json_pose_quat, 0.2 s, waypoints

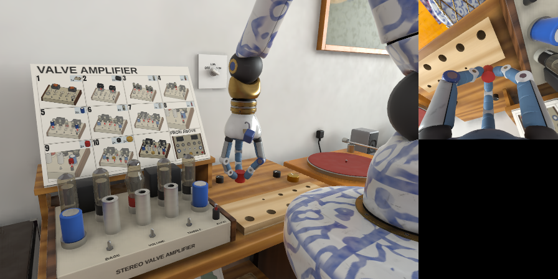R 408 87 912, 1 0 -100, 85 53 1, 19, tips 0 -18 145, 16 9 145, -14 9 145. Base. Camera -84 456 1151, 84 -48 -25, -49 -87 1
{"arm": {"position": [0.408, 0.087, 0.912], "rotation": [0.006, 0.485, 0.875, 0.004], "gripper": 0.019, "thumb": [0.000, -0.018, 0.145], "index": [0.016, 0.009, 0.145], "middle": [-0.014, 0.009, 0.145]}, "base": [0.000, 0.000, 0.000]}

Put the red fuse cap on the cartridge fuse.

{"arm": {"position": [0.381, 0.129, 0.924], "rotation": [0.003, 0.480, 0.877, 0.000], "gripper": 0.004, "thumb": [0.000, 0.002, 0.135], "index": [-0.007, -0.005, 0.130], "middle": [0.007, -0.006, 0.131]}}
